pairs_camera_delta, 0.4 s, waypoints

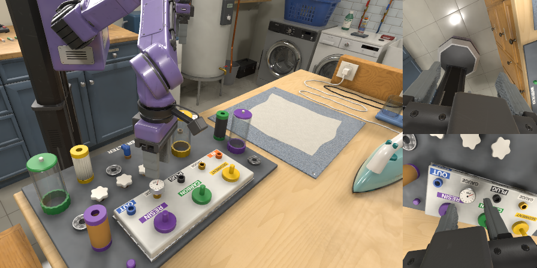R -94 66 554, -9 82 56, 29 -52 80, 45. L -83 -384 1013, -9 82 56, 22 57 -79, 94. Base. Camera 509, 8 -82 -56

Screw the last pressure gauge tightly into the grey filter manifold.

R: position x=+13 y=-58 z=+8 rotation rx=+2.3 ry=-20.5 rz=-13.8 | L: position x=+0 y=+0 z=-1
